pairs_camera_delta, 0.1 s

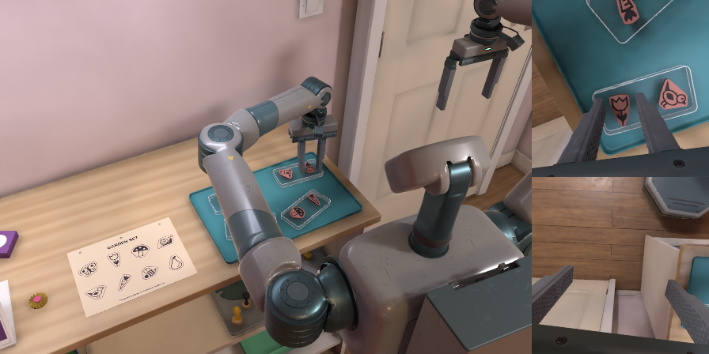R 502 -200 1322, 0 73 68, -93 25 -27, 128. L 131 -32 1554, 0 74 68, -97 16 -16, 43. Base. Camera 1073, 0 -73 -68

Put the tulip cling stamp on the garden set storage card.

R: position x=+0 y=+0 z=+0 | L: position x=+1 y=+2 z=+2 | base forward=+0 left=+0 turn_left=+0.0
